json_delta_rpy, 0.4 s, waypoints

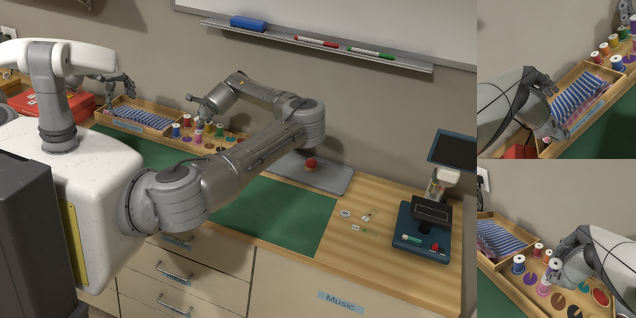R 715 45 104, 9 39 -92, 94 27 21, 21, tips 15 32 134, 26 68 136, 7 69 135, -11 62 131. L 671 339 119, 13 -3 -99, -96 23 -14, 77, tips 11 -4 134, 25 -97 135, 6 -98 135, -12 -98 131. Base. Camera -465 -562 851, 77 30 -56, 40 -91 7

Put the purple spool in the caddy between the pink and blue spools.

{"right": {"position": {"x": -5.2, "y": 46.9, "z": -20.1}, "rotation": {"roll": 0.5, "pitch": 0.1, "yaw": 2.4}, "grip": 0.06, "thumb": {"thumb_x": -1.0, "thumb_y": 13.8, "thumb_z": -3.9}, "index": {"index_x": -1.3, "index_y": -7.9, "index_z": -2.1}, "middle": {"middle_x": -0.4, "middle_y": -4.8, "middle_z": -2.0}, "ring": {"ring_x": 0.0, "ring_y": 0.3, "ring_z": 0.0}}, "left": {"position": {"x": 0.1, "y": 0.6, "z": -0.3}, "thumb": {"thumb_x": -0.1, "thumb_y": -0.7, "thumb_z": -0.9}, "index": {"index_x": 0.0, "index_y": 0.3, "index_z": -0.1}, "middle": {"middle_x": 0.0, "middle_y": -0.2, "middle_z": 0.0}, "ring": {"ring_x": 0.0, "ring_y": -0.2, "ring_z": 0.0}}, "base": {"forward": 0.1, "left": -0.2, "turn_left": 0.0}}
